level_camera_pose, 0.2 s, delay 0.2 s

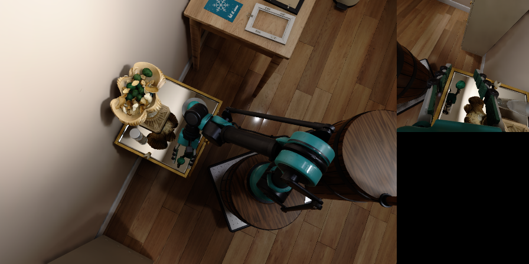R -67 1150 105, -25 74 -63, -95 -4 32, 58. Camera 1294, 0 98 20, 100 0 0
R483788276475574437405496532058

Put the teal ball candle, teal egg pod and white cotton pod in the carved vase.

R480805284480576439405500531057
